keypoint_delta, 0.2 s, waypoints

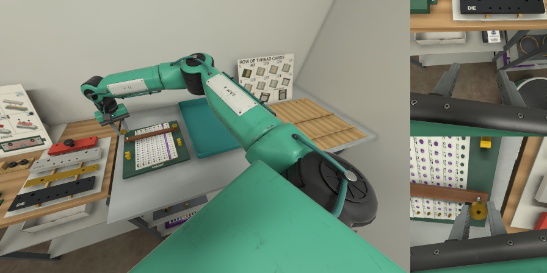R -382 446 458, 0 100 0, -79 0 -61, 27. L -595 412 -34, -5 79 61, 100 0 8, 60. Base. Head -39 46. Camera 1343, 0 72 69, 100 0 0

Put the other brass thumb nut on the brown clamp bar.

R502500501492500494508500507 L502499502499500499499500499 B500500500
